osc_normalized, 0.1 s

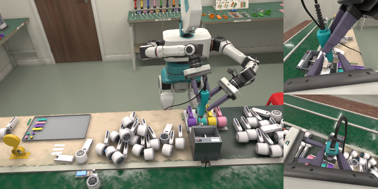R 660 -6 1022, 59 18 -79, 25 -97 -4, 45. L 647 14 970, 21 -81 -55, -97 -25 0, 60. Base. Camera 1541 -282 1752, -79 -3 -61, 0 100 -6

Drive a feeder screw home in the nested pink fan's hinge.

[0.000, 0.000, 0.000, 0.000, 0.000, 0.000, 0.46, 0.002, -0.001, -0.004, 0.000, 0.000, 0.000, 0.07, 0.000, 0.000, 0.000]
